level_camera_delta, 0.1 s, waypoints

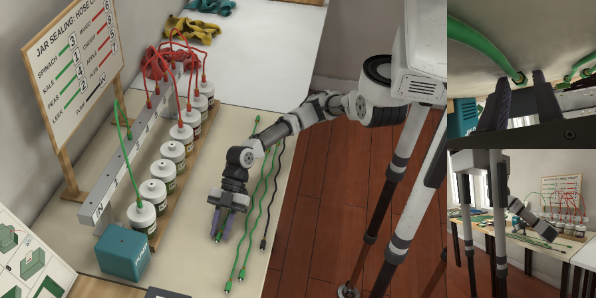R -10 1080 800, -27 58 -77, 94 0 -33, 26. Base. Camera 1896, 0 69 73, 100 0 0

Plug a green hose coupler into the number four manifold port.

R500500500500500500477 B500500500
